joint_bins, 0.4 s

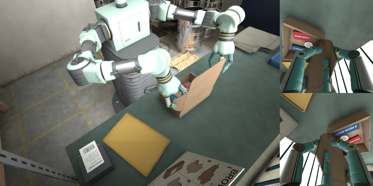R joints 100 33 -90 90 -113 90 93, 599 -120 950, 26 24 -94, -48 87 9, 31, tips 0 -25 147, 20 12 147, -18 13 147. L joints 80 34 -56 88 -144 121 67, 605 172 952, 25 -25 -94, 52 85 -9, 31, tips 0 25 147, 20 -11 147, -18 -13 147. Torso joints 259. Base. Camera 838 -431 1503, -54 31 -78, 59 80 -10

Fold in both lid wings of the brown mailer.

126 125 134 136 120 135 194 53 128 130 127 128 128 128 126 127 128 128 127 128 138 128 131 195 53 128 127 128 128 128 128 126 130 128 127 128 128 128
